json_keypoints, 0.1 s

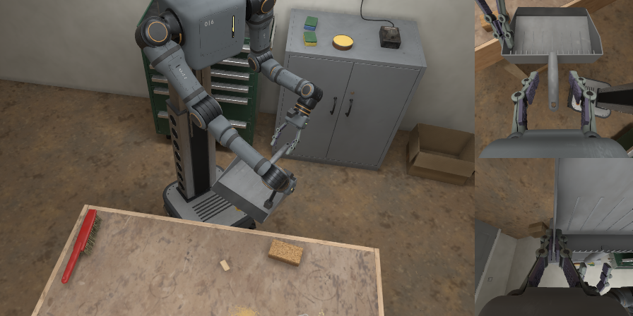R 571 5 103, -13 52 -84, -97 -26 -1, 2. L 421 89 144, 18 -69 -71, -97 -25 1, 58. Camera 1141 -682 1299, -51 39 -76, 59 81 3
{"right": {"points": [586.5, -58.1, 204.1, 581.3, 7.7, 103.3, 559.7, 1.9, 103.1]}, "left": {"points": [399.7, 171.2, 228.9, 383.2, 79.0, 144.4, 458.5, 98.7, 144.0]}}

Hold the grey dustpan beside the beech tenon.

{"right": {"points": [587.1, -57.3, 204.9, 579.6, 7.7, 103.8, 560.3, 2.5, 103.9]}, "left": {"points": [406.0, 150.9, 206.1, 390.3, 59.0, 121.0, 465.6, 78.8, 121.4]}}
